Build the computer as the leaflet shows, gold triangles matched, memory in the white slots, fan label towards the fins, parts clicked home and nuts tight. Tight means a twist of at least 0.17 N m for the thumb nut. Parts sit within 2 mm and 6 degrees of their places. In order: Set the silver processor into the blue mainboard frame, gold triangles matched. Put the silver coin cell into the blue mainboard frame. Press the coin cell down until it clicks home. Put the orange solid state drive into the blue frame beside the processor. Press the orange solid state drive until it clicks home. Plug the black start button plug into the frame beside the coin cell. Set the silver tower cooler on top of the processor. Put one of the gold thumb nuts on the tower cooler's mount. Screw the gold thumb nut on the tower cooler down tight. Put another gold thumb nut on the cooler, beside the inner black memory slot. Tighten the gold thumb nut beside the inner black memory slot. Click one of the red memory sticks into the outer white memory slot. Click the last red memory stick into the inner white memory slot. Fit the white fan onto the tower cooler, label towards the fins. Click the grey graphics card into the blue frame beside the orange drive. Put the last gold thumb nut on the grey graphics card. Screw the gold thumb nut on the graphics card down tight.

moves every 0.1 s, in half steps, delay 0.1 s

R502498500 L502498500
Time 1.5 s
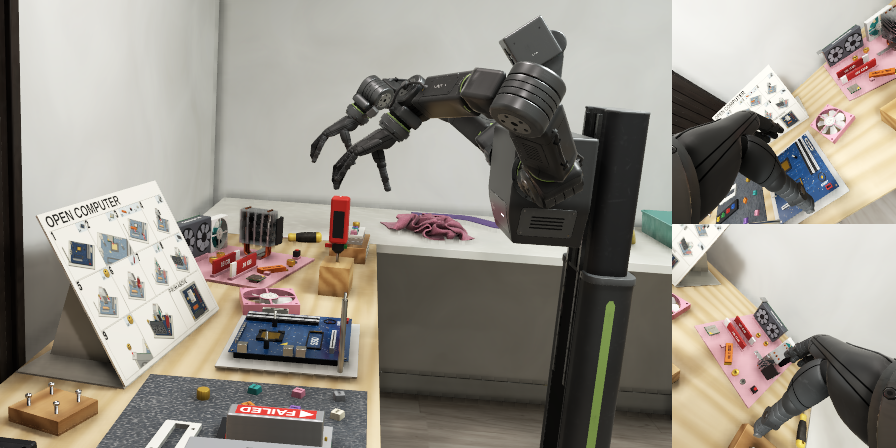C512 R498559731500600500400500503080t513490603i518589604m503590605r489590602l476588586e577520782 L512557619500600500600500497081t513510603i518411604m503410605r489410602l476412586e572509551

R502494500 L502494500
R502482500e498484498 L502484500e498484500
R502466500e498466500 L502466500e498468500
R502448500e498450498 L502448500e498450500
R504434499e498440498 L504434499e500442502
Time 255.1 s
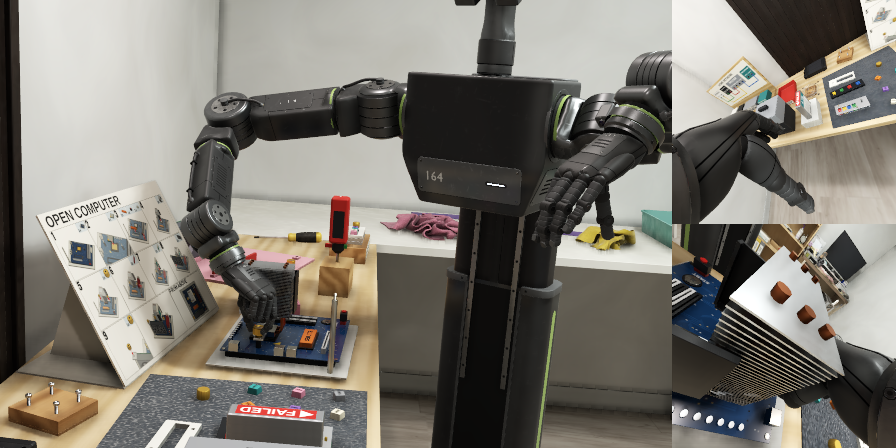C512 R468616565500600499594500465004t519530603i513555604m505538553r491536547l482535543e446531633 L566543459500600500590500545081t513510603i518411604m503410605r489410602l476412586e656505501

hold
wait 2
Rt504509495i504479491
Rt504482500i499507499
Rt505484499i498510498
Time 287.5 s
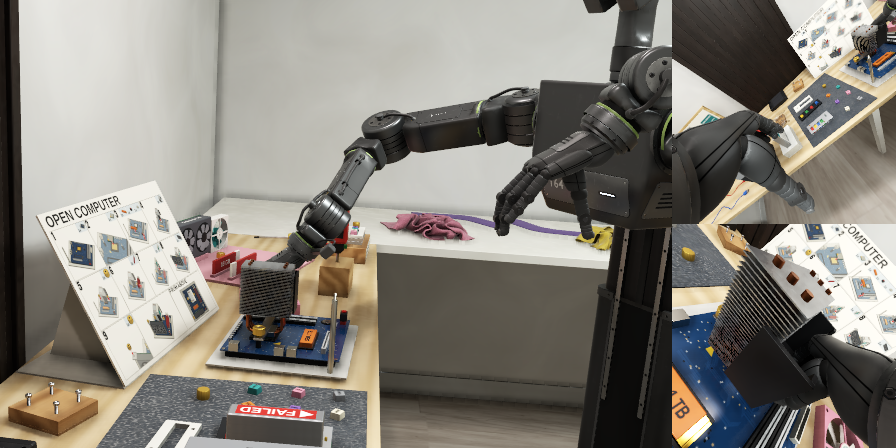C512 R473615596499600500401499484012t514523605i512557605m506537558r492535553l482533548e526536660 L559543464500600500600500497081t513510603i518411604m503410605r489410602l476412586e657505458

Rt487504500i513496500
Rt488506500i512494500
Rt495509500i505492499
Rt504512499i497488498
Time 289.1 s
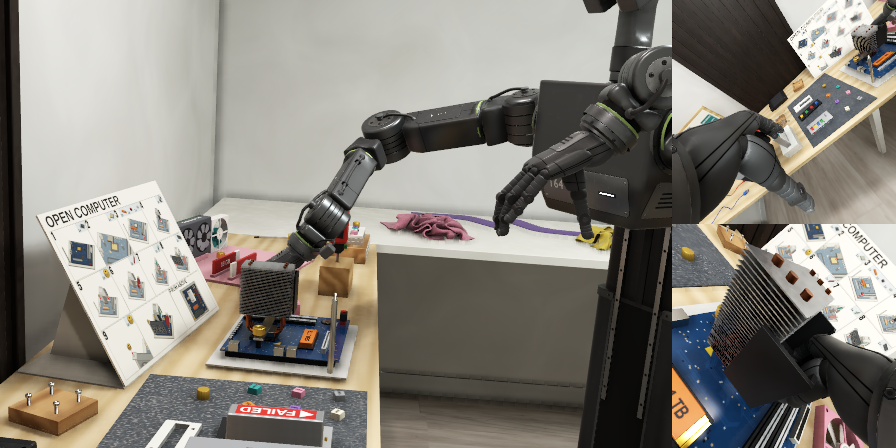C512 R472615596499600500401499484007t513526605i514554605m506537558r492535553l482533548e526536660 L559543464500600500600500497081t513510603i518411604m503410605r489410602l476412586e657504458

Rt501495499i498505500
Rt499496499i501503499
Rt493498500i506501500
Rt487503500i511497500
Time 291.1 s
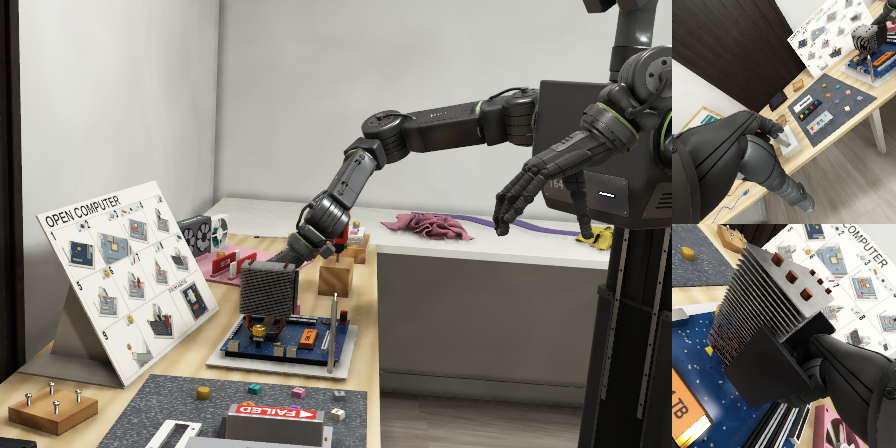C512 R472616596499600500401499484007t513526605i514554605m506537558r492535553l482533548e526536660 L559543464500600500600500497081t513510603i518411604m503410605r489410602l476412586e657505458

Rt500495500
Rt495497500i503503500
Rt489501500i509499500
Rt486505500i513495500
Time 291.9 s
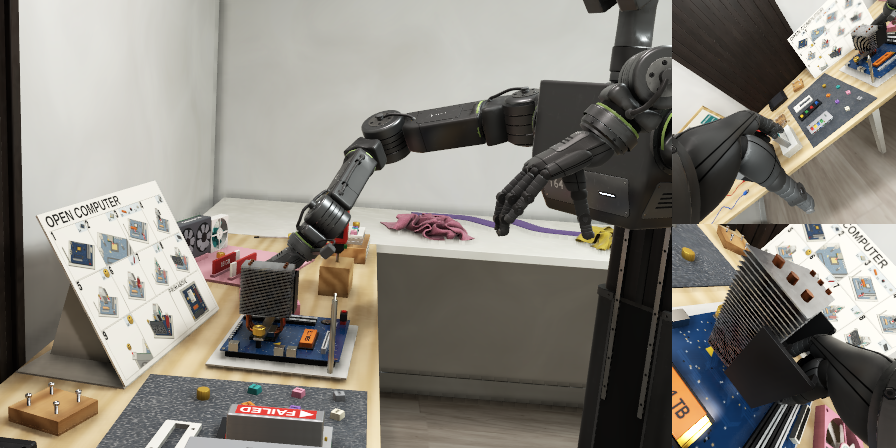C512 R473615596499600500401500484005t500528605i526552605m506537558r492535553l482533548e526536660 L559543464500600500600500497081t513510603i518411604m503410605r489410602l476412586e657504458

Rt514510498i494489496
Rt513510498
Ri494489496
Rt512513496
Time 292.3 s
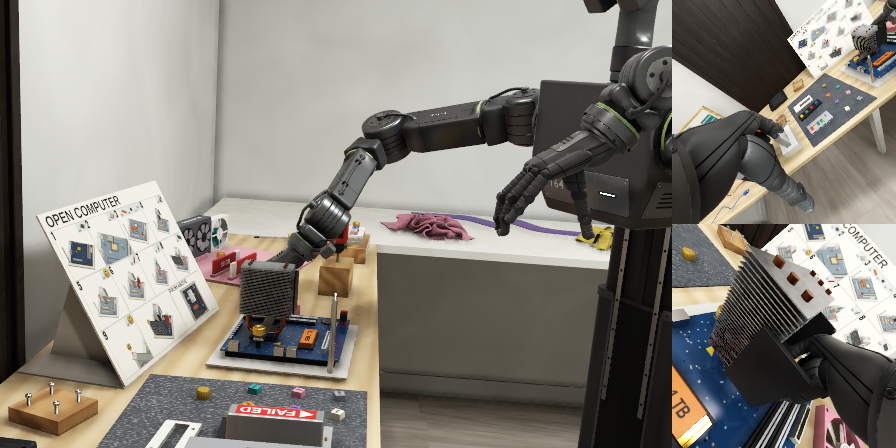C512 R473615596499600500401499484002t504529605i523550605m506537558r492535553l482533548e526536660 L559543464500600500600500497081t513510603i518411604m503410605r489410602l476412586e657504458

Ri495488494
Rt511515494i495487494
Rt510516494i496486494
Rt509517494
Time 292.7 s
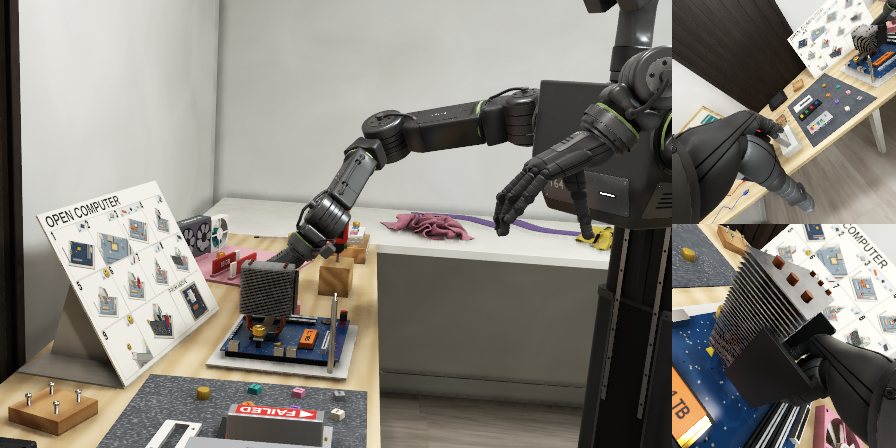C512 R473615596499600500401499484006t508526605i518553605m506537558r492535553l482533548e526536660 L559543464500600500600500497081t513510603i518411604m503410605r489410602l476412586e657504458

Ri500484495
Rt502500499i498501500
Rt501497499i498504500
Rt501495500i499505500
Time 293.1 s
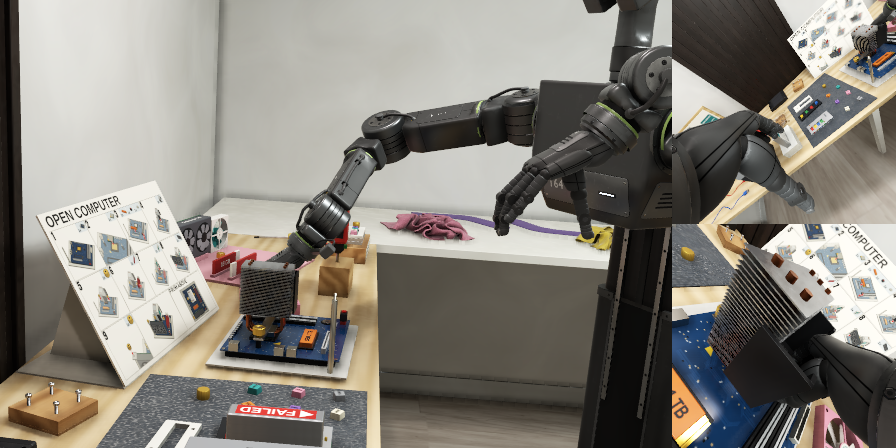C512 R473615596499600500401499484008t514525605i513555605m506537558r492535553l482533548e526536660 L559543464500600500600500497081t513510603i518411604m503410605r489410602l476412586e657505458

Rt497497500i501503500
Rt492499500i507501500
Rt487503500i512496500
Rt487506500i513494500
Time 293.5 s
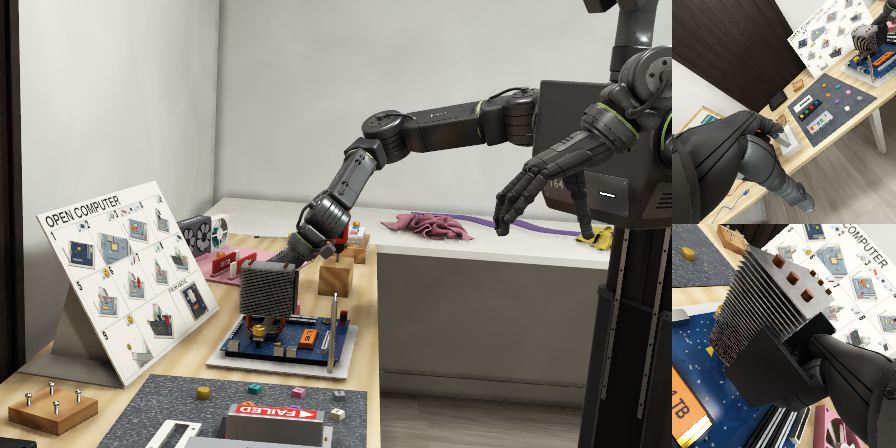C512 R473615596499600500401500484014t511521605i515559605m506537558r492535553l482533548e526536660 L559543464500600500600500497081t513510603i518411604m503410605r489410602l476412586e657505458

Rt493508500i506492499
Rt503512499i499489498
Rt511515498i493485496
Rt512515497i493485495
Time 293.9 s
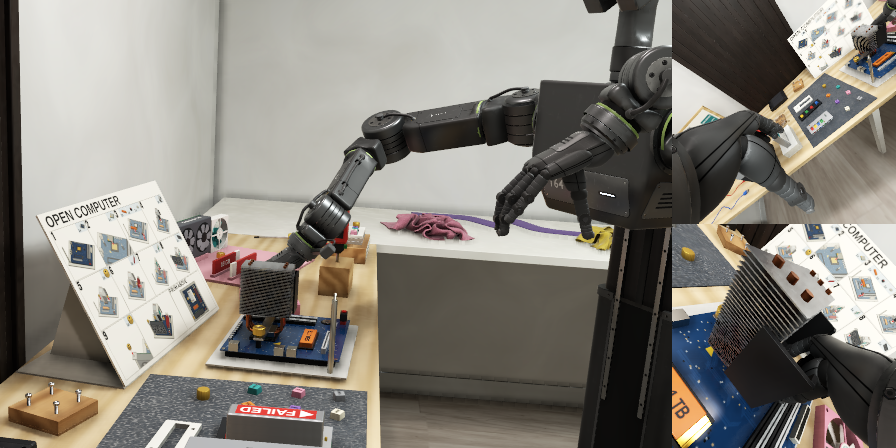C512 R473615596499600500401500484002t500529605i525551605m506537558r492535553l482533548e526536660 L559543464500600500600500497081t513510603i518411604m503410605r489410602l476412586e657504458

Rt513510498i494489496
hold
Rt513511497i494489495
Rt512513495i494488494
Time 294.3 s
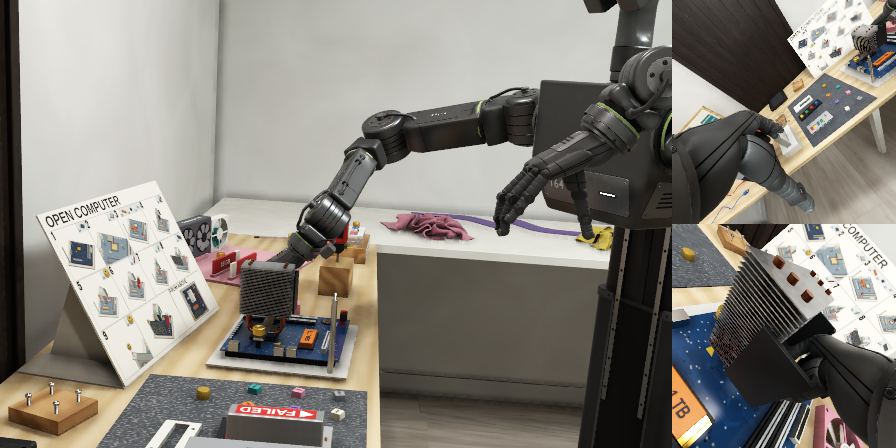C512 R473615596499600500401499484002t504529605i523550605m506537558r492535553l482533548e526536660 L559543464500600500600500497081t513510603i518411604m503410605r489410602l476412586e657504458

Rt512514495i494488494
Rt512516494
Ri496486494
hold
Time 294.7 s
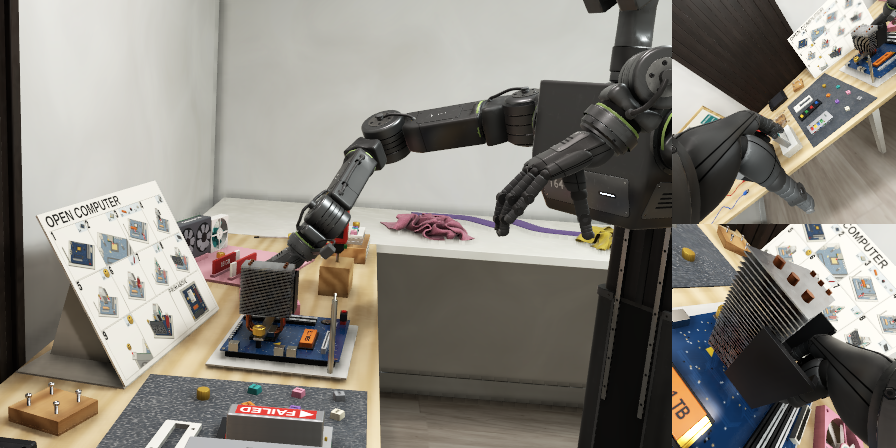C512 R473615596499600500401499484007t509526605i517553605m506537558r492535553l482533548e526536660 L559543464500600500600500497081t513510603i518411604m503410605r489410602l476412586e657505458

hold
Rt500498499i499502500
Rt499495499i499505500
Rt498495499i500505500
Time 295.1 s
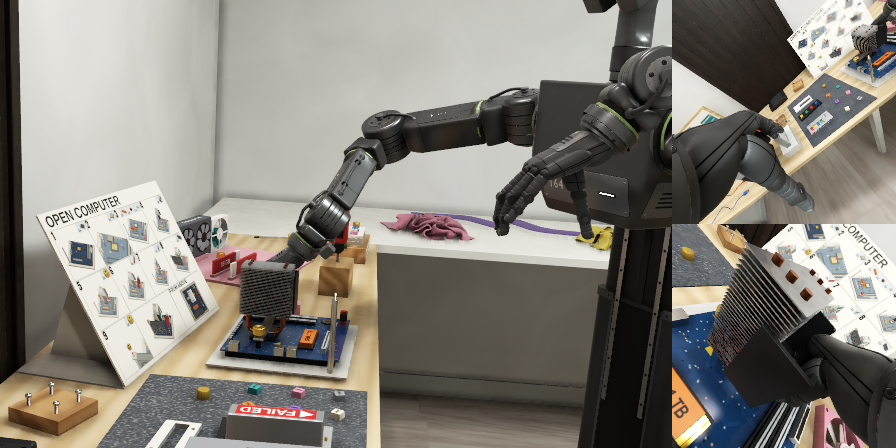C512 R473616596499600500401500484008t515526605i513555605m506537558r492535553l482533548e526536660 L559543464500600500600500497081t513510603i518411604m503410605r489410602l476412586e657505458

Rt493498500i505502500
Rt488502500i510498500
Rt486505500i513495500
Rt490507500i509493500
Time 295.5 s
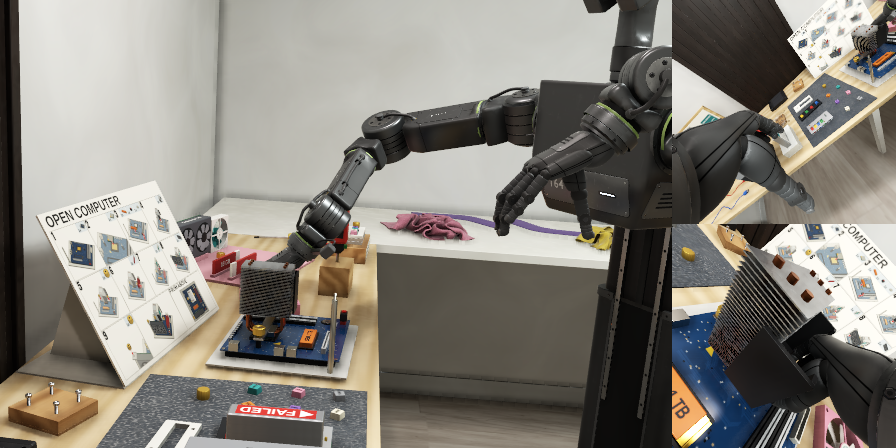C512 R473615596499600500401500484013t509522604i517558605m506537558r492535553l482533548e526536660 L559543464500600500600500497081t513510603i518411604m503410605r489410602l476412586e657504458

Rt499510500i502491499
Rt508514499i495487497
Rt513516497i493485495
Rt513510498i494489496
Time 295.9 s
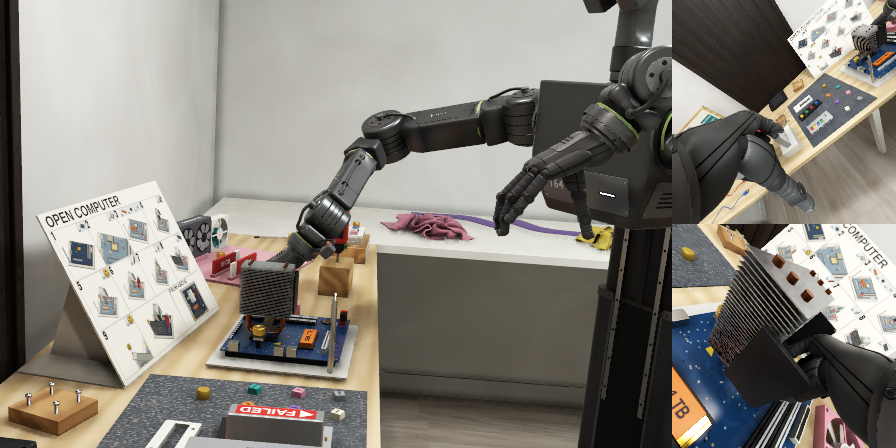C512 R473615596499600500401500484001t501530605i524550605m506537558r492535553l482533548e526536660 L559543464500600500600500497081t513510603i518411604m503410605r489410602l476412586e657504458

Rt514510498
Rt513510497
Rt513512496i495488494
Rt512514495i495487494
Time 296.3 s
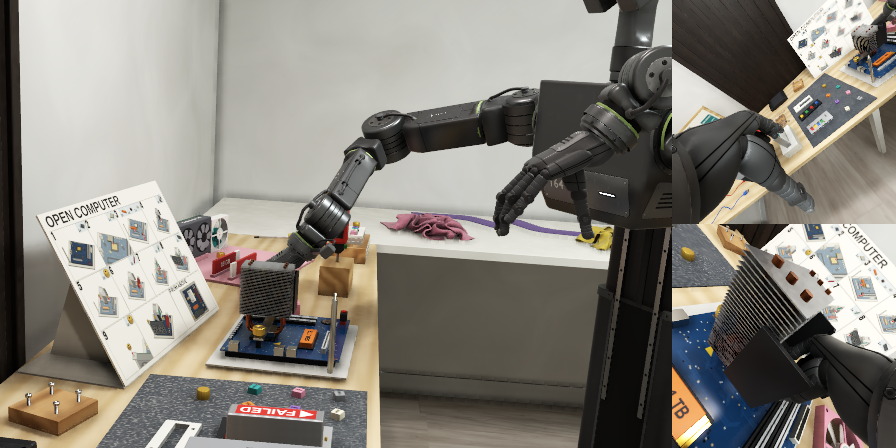C512 R472615596499600500401499484003t505528605i522551605m506537558r492535553l482533548e526536660 L559543464500600500600500497081t513510603i518411604m503410605r489410602l476412586e657504458

Ri495486494
Rt510516494
Rt509517494i497485495
hold
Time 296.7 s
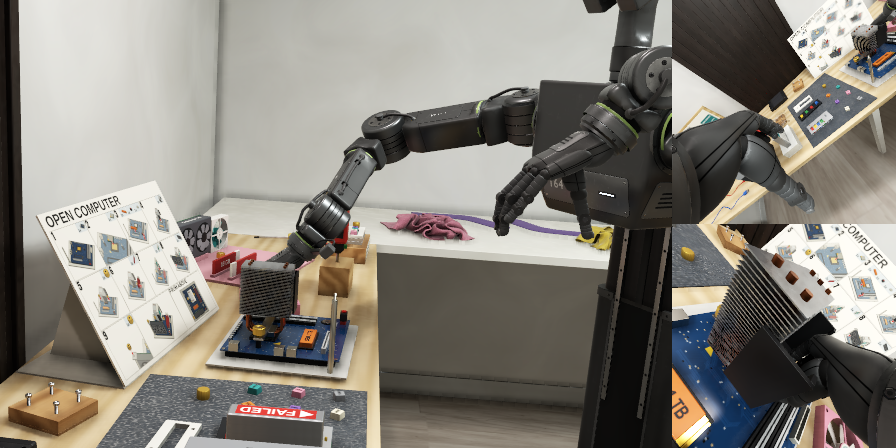C512 R472615596499600500401499484007t510526605i516553605m506537558r492535553l482533548e526536660 L559543464500600500600500497081t513510603i518411604m503410605r489410602l476412586e657504458

Rt503499500i497501500
Rt502496500i500504500
Rt501495499i500505499
Rt497497499i503503499
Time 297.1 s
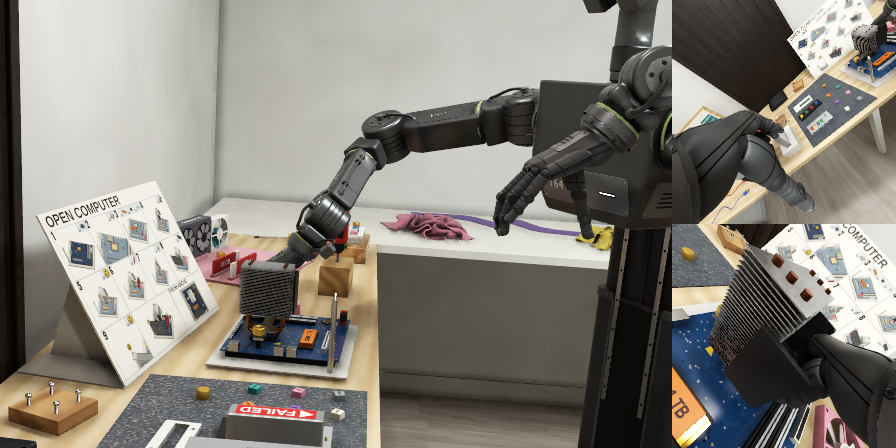C512 R473615596499600500401499484010t514524605i512556605m506537558r492535553l482533548e526536660 L559543464500600500600500497081t513510603i518411604m503410605r489410602l476412586e657505458

Rt490500500i508500500
Rt486504500i512496500
Rt487506500i511494500
Rt495509499i505492499
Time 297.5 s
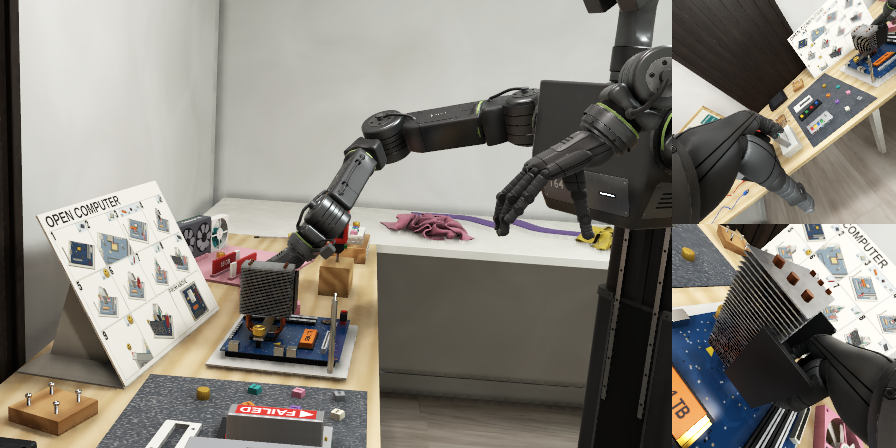C512 R473615596499600500401500484012t506522605i520558605m506537558r492535553l482533548e526536660 L559543464500600500600500497081t513510603i518411604m503410605r489410602l476412586e657504458

Rt505512499i498488498
Rt512516498i493485496
Rt514510499
hold
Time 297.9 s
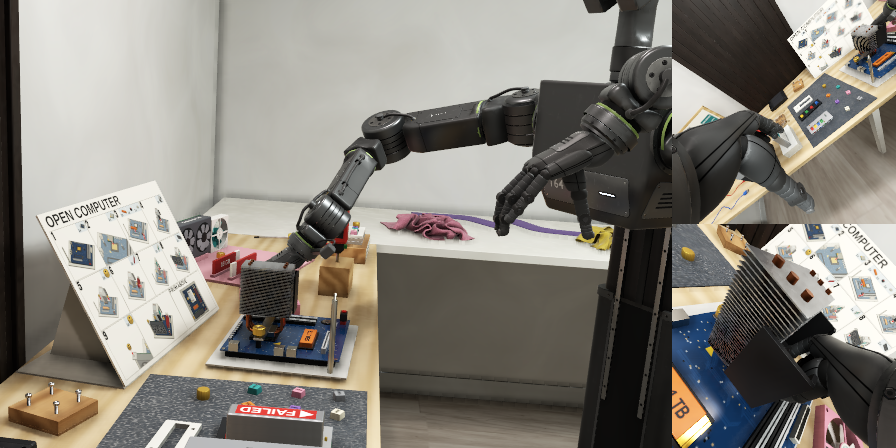C512 R473615596499600500401500484000t501531604i524549605m506537558r492535553l482533548e526536660 L559543464500600500600500497081t513510603i518411604m503410605r489410602l476412586e657504458

Rt513510497i494489495
Rt512512496
Rt512513495i494488494
Rt512515495
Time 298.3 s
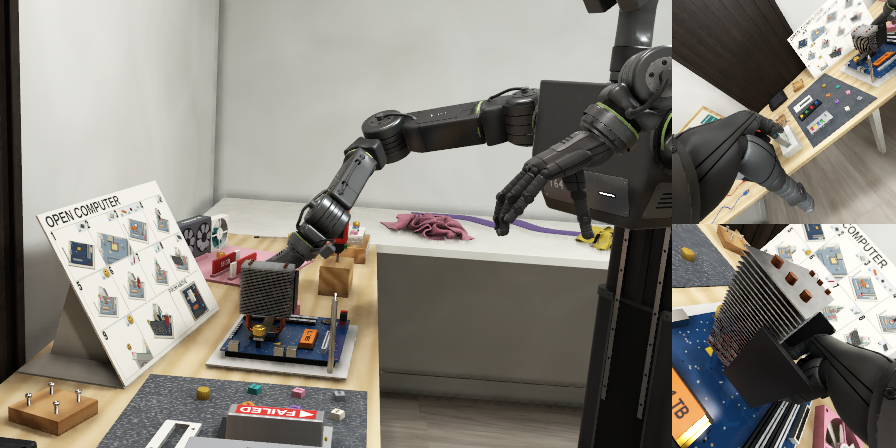C512 R472615596499600500401499484004t505528605i521552605m506537558r492535553l482533548e526536660 L559543464500600500600500497081t513510603i518411604m503410605r489410602l476412586e657504458

Rt511516494
Ri498485495
hold
Rt503500500i497500500
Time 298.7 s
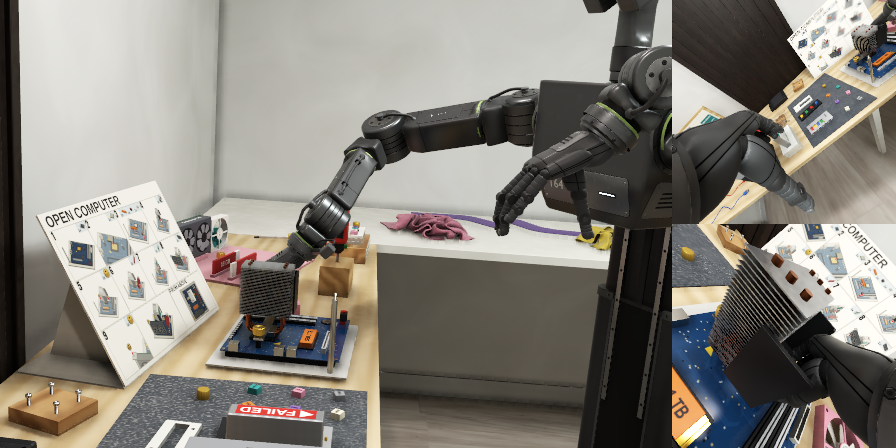C512 R473615596499600500401499484007t511526605i516554605m506537558r492535553l482533548e526536660 L559543464500600500600500497081t513510603i518411604m503410605r489410602l476412586e657505458

Rt502497500i498503500
Rt501495500i498505500
Rt499496499i500503499
Rt493498499i506501499
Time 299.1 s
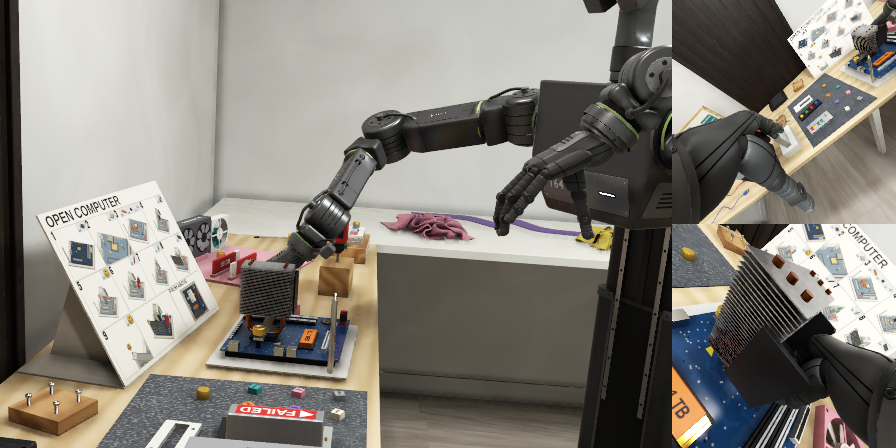C512 R473615596499600500401499484011t514523605i512557605m506537558r492535553l482533548e526536660 L559543464500600500600500497081t513510603i518411604m503410605r489410602l476412586e657504458

Rt488503500i512497500
Rt486506500i513495500
Rt492508500i508493500
Rt501511499i500490498
